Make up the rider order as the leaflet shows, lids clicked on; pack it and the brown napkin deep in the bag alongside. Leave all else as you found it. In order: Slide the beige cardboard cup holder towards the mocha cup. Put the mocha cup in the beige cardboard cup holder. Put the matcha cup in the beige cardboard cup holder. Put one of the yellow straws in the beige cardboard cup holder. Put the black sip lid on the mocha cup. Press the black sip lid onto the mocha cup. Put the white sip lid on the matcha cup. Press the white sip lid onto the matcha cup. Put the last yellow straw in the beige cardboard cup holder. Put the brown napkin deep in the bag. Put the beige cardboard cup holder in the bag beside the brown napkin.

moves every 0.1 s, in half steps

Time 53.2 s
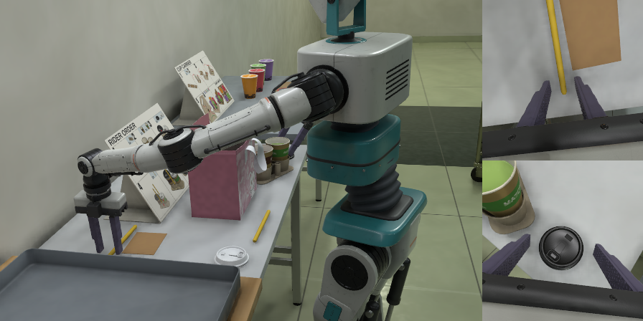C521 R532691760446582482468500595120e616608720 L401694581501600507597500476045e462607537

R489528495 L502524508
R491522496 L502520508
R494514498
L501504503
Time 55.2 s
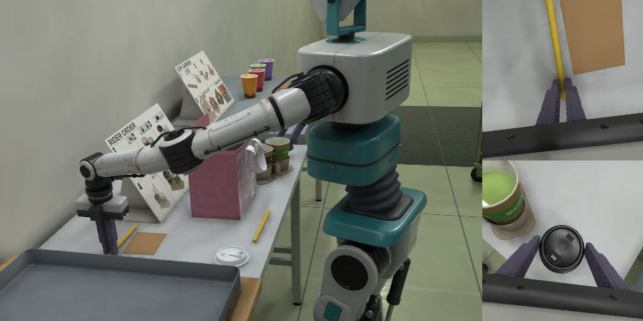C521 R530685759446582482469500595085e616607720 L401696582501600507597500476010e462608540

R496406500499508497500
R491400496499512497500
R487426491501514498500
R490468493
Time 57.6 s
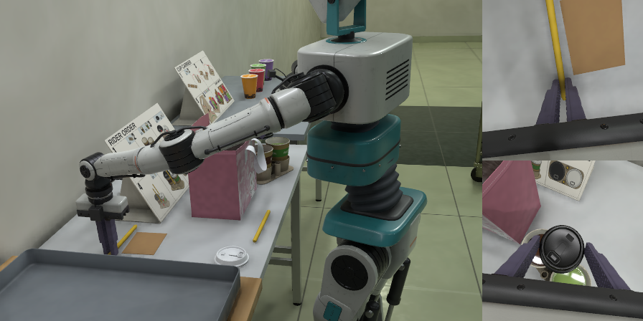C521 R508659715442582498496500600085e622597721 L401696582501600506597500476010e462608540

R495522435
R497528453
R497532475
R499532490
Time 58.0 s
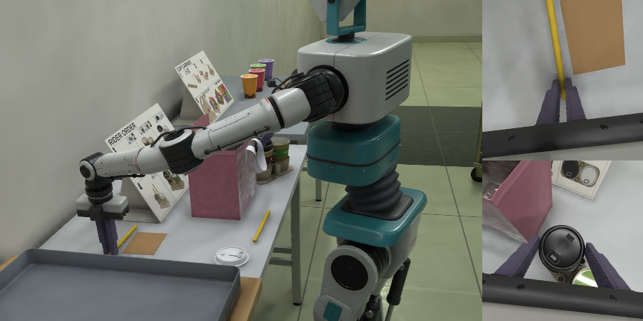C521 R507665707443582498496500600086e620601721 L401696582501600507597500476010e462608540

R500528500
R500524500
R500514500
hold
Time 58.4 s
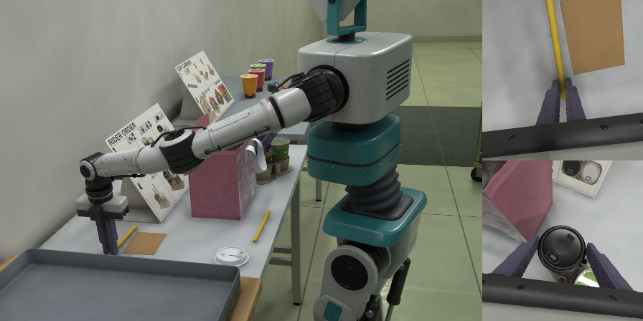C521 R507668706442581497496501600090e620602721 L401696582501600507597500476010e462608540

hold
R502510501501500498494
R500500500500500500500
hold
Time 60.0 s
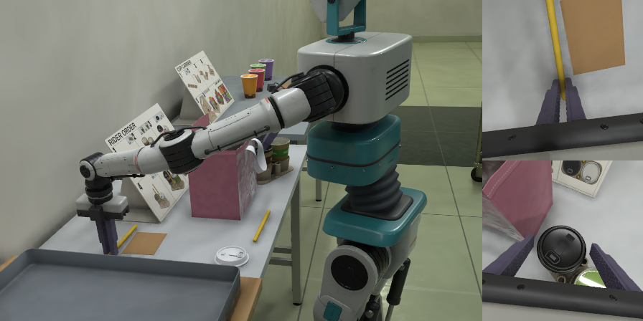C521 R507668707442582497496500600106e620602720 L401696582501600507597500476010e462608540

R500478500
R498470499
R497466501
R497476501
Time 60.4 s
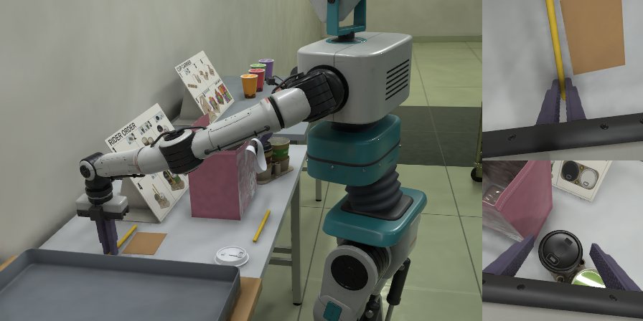C521 R507661707442582498496500600106e620601721 L401696582501600507597500476010e462608540

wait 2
R500500500500500500460
R500500500500500500460
R500500500500500500460
hold
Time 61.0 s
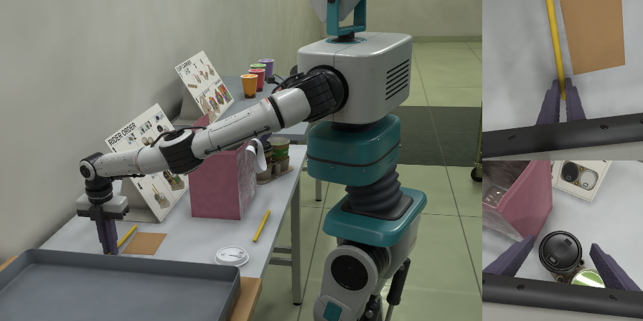C521 R507661707443582497496500600106e619600721 L401696582501600507597500476010e462608540

hold
R500500500500500500475
hold
hold
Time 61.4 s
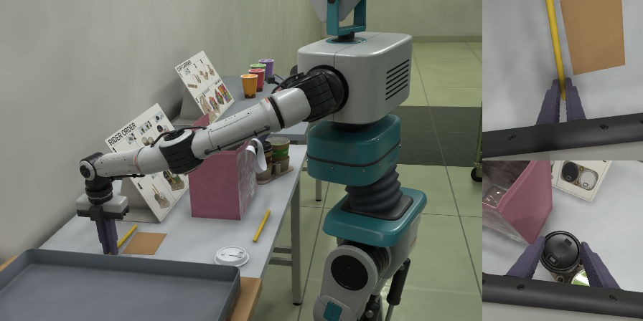C521 R507661707443582497496500600066e619600721 L401696582501600507597500476010e462608540

hold
hold
hold
R500504500
R500506500
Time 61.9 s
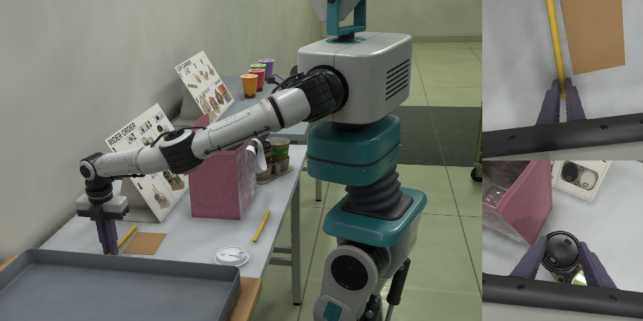C521 R507661707443582498496500600060e619601721 L401696582501600507597500476010e462608540

R500508500
R500510500
R500514500
R500516500
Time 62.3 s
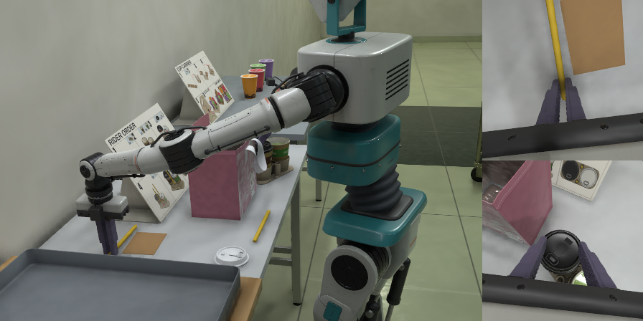C521 R507663707442582498496500600060e619601721 L401696582501600507597500476010e462608540

R501518498
R503524499
R503526499
R503530499
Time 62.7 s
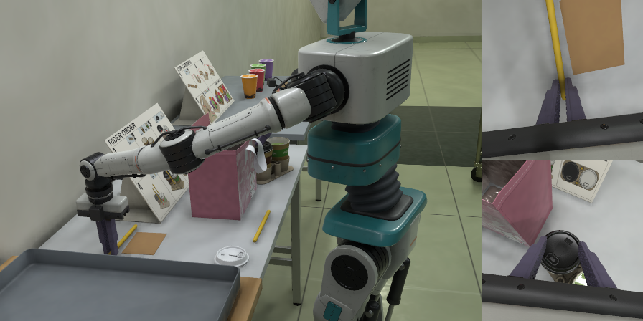C521 R506663707441581497496500600060e620601721 L401696582501600507597501476010e462608540

hold
hold
R504522500
R504510500
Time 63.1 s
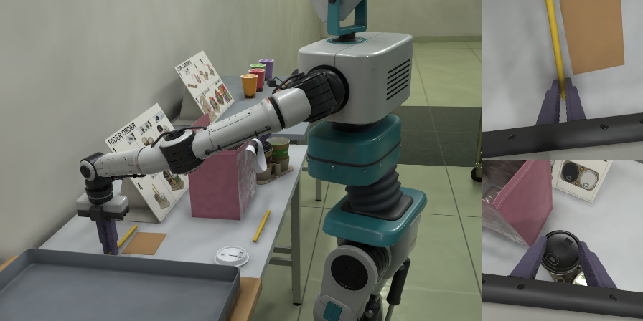C521 R506663707441581497496500600060e620601721 L401696582501600507597501476010e462608540

R503496499
R503482499
R500480500
hold
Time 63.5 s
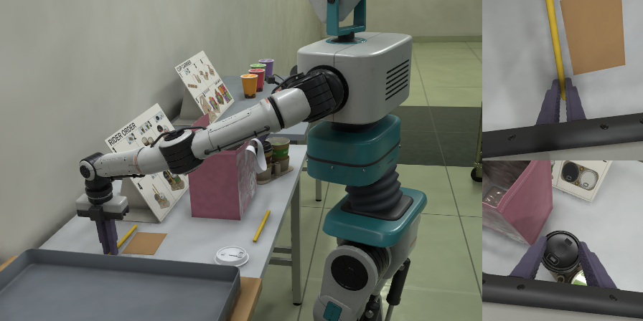C521 R507660707443582497496500600060e620601721 L401696582501600507597500476010e462608540

hold
hold
R500504500
R500510500
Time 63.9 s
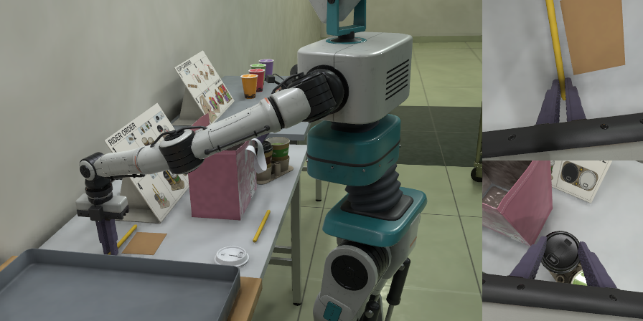C521 R507660707443582497496500600060e620601721 L401696582501600507597500476010e462608540

R500514500
R500514500
R500516500
R500518500
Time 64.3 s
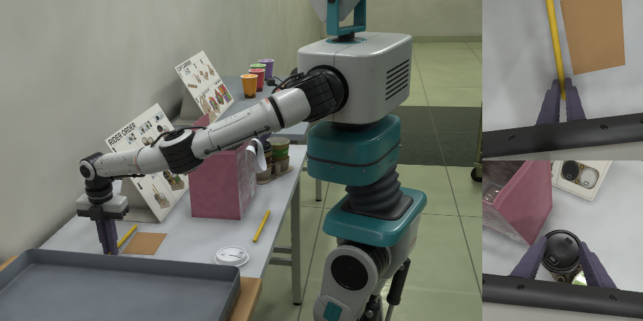C521 R507663707442582498496500600060e619601721 L401696582501600507597500476010e462608540

R503524499
R503532499
R502534501
R504538500
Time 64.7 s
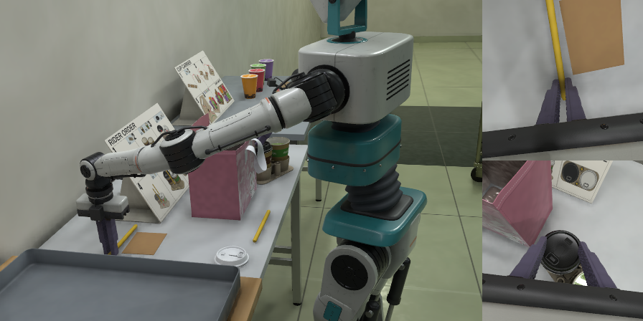C521 R506663707441580497496500600060e620602721 L401696582501600507597501476010e462608540

hold
R504536500
R504524500
R504510500
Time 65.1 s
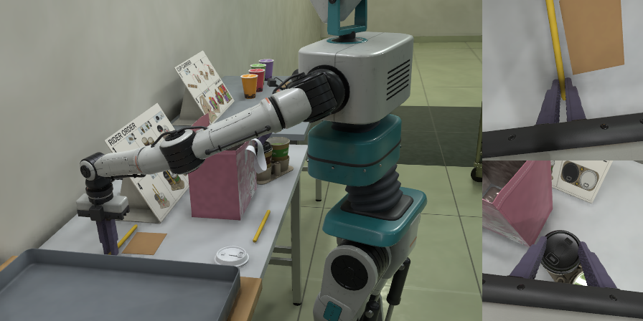C521 R506663707441580497496501600060e620602721 L401696582501600507597501476010e462608540

R503494499
R503480499
R500480500
hold
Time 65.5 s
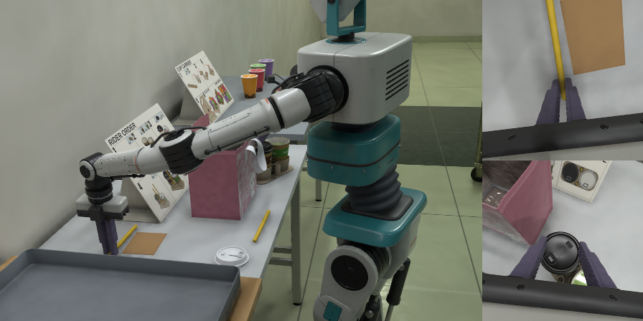C521 R507660707443582497496500600060e620601721 L401696582501600507597500476010e462608540

hold
hold
R500506500
R500512500
R500514500
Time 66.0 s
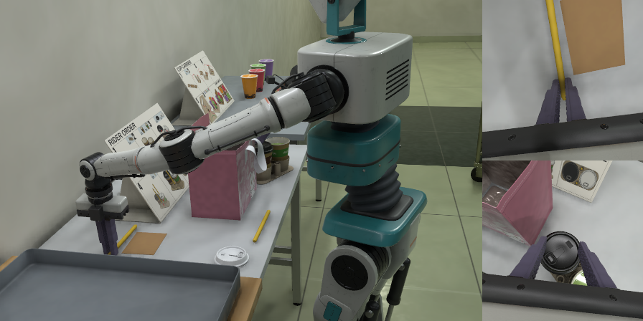C521 R507661707443582497496500600060e620601721 L401696582501600507597500476010e462608540

R500514500
R500518500
R500522500
R502526501
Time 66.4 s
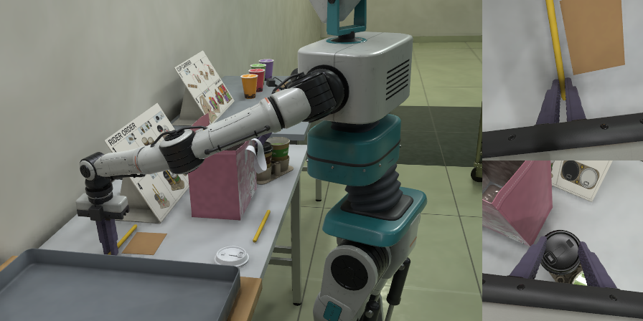C521 R507663707442581498496500600060e620602721 L401696582501600507597501476010e462608540

R502536501
R503540499
R504544500
hold
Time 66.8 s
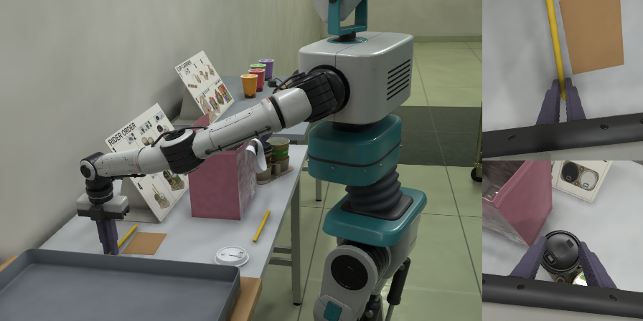C521 R506664707440580498496499600060e620602720 L401696582501600507597501476010e462608540

R504542500
R504526500
R504510500
R502492501
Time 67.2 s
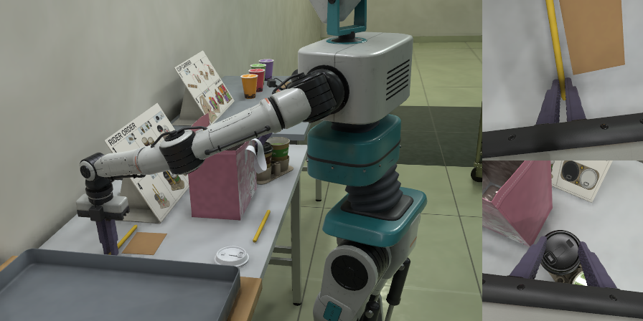C521 R507664707442581497496500600060e620602721 L401696582501600507597500476010e462608540

R500476500
R498476499
hold
hold
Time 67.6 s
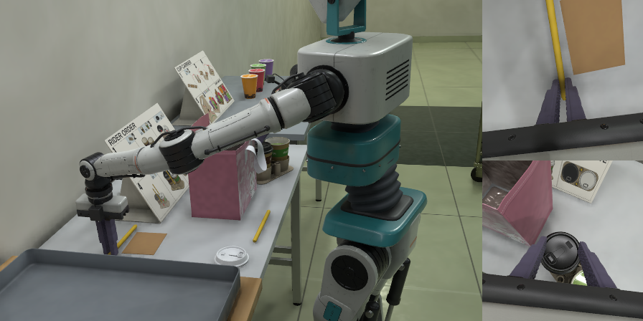C521 R507660707443582497496500600060e619601721 L401696582501600507597500476010e462608539

R500500500
R500496500500500500540
R500474500500500500540e500482504
R501446498500498500540e497476505
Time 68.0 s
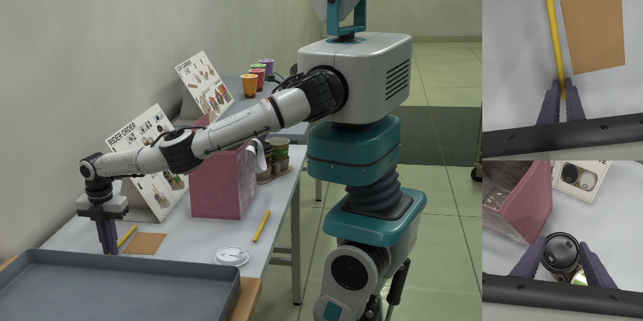C521 R507658707443582497496500600073e619600721 L401696582501600506597500476010e462608540

R500412493500496500540
R498388484500494500526
R493382470501490503500
R488392452500484504500
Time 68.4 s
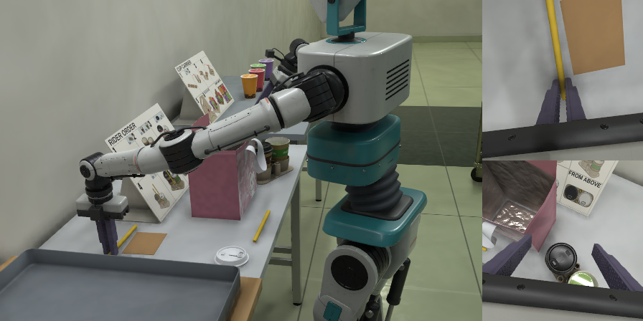C521 R506636703442581495491500600121e617595723 L401696582501600507597500476010e462608540

R484414433500480504500
R480440413500476504500
R477468392497472505500
R475490377496466507500
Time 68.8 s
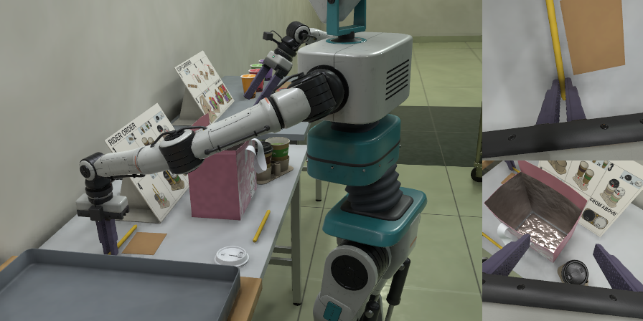C521 R502622685441579484474500596120e606595724 L401696582501600506597500476010e462608540

R474512367497462505500e424522496
R476524361498462506500e417528489
R475530358498462503500e405530481
R476532356499464502500
